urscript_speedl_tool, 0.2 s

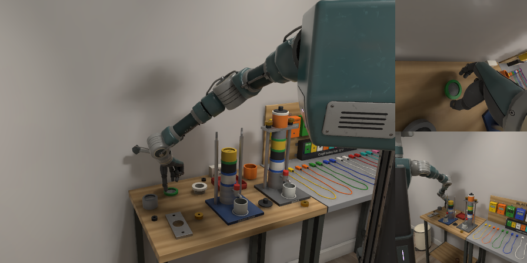R -113 549 1099, 5 100 -2, 31 1 95, 73, tips 15 3 124, 24 91 125, 6 91 125, -10 40 66, -22 39 60. Base. Camera 595, 0 29 96, 100 1 0

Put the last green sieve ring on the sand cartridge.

speedl(in_tool([0.000, -0.003, 0.021, 0.00, 0.00, 0.00]), a=5)
rq_move(59)
set_thumb([0.000, 0.000, 0.000])
set_index([0.000, 0.000, 0.000])
set_middle([0.000, 0.000, 0.000])
set_ring([0.000, 0.000, 0.000])
set_little([0.000, 0.000, 0.000])
set_base([0.000, 0.000, 0.00])
